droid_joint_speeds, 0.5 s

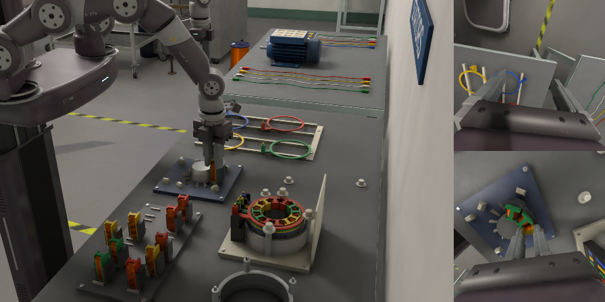R joints -21 56 14 74 0 35 125, 510 -15 68, 1 1 -100, 97 -25 1, 21. L joints 50 23 19 105 0 32 -50, 297 475 189, 0 0 -100, 0 100 0, 94. Torso joints 819. Base. Camera 893 -1087 687, -27 85 -46, 95 30 -1

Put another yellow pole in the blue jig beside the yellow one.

[0.00, -0.05, 0.00, 0.03, -0.01, 0.01, 0.01, 0.59, 0.00, 0.00, 0.00, 0.00, 0.00, 0.00, 0.00, 0.00, 0.000, 0.000, 0.000, 0.000]
